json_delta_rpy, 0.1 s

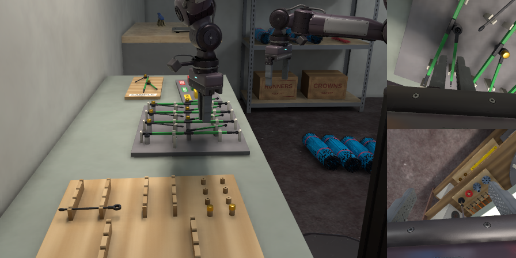R 352 -149 81, 0 0 -100, 0 100 0, 110. L 310 329 75, 0 0 -100, 88 -48 0, 14. Base. Camera -298 1130 412, 59 -73 -35, -78 -63 0

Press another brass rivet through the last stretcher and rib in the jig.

{"left": {"position": {"x": -11.6, "y": 15.0, "z": 2.8}, "rotation": {"roll": 0.0, "pitch": 0.0, "yaw": 2.7}, "grip": 0.22}}
